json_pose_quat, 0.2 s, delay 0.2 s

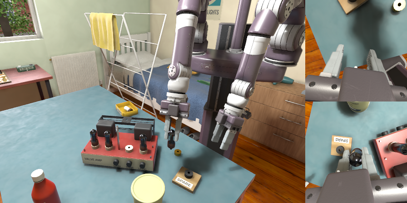R 517 -120 174, 37 7 -92, 15 -99 -1, 24. L 386 34 107, 34 -15 -93, -75 -64 -17, 50. Base. Camera 1017 51 573, -80 -39 -45, -45 90 1
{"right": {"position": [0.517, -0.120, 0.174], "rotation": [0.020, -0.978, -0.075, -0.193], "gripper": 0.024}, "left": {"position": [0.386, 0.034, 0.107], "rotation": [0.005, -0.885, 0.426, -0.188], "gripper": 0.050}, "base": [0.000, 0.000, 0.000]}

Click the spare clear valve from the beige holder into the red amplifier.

{"right": {"position": [0.519, -0.215, 0.220], "rotation": [-0.003, -0.981, 0.029, -0.190], "gripper": 0.012}, "left": {"position": [0.386, 0.033, 0.107], "rotation": [0.006, -0.885, 0.426, -0.187]}}
